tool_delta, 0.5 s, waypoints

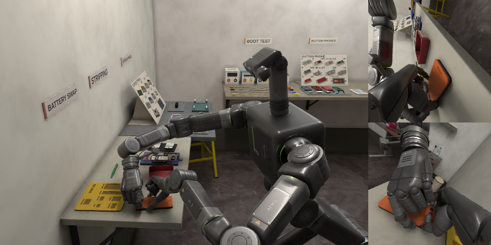R -166 669 875, 17 97 -18, 8 -19 -98, 14, tips 17 27 105, 17 67 107, 7 43 74, -10 40 66, -21 39 60. L -137 664 891, -67 74 -5, 9 2 -100, 41, tips 14 -9 124, 15 -84 125, 6 -45 63, -10 -42 56, -22 -42 51. Base. Camera 678, 0 37 93, 100 1 0

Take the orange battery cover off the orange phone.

R500496525498502499505t497495506i499500500m500500500r500500500l500500500 L496500497500500500482t503464493i503535492m500500500r500500500l501501501 B500500500
